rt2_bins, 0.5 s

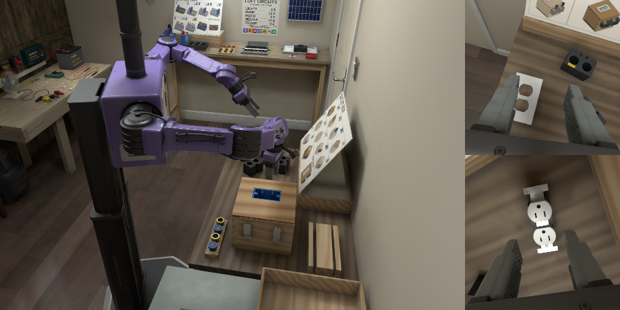R 517 -28 100, 0 0 -100, -56 -83 0, 49. L 507 277 236, 63 -13 -77, -21 -98 0, 51. Base. Camera 199 -1162 934, 12 84 -54, 99 -14 1

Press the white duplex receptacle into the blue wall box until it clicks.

0 129 128 96 128 128 126 122 128 128 128 128 128 128 116 128 128 128
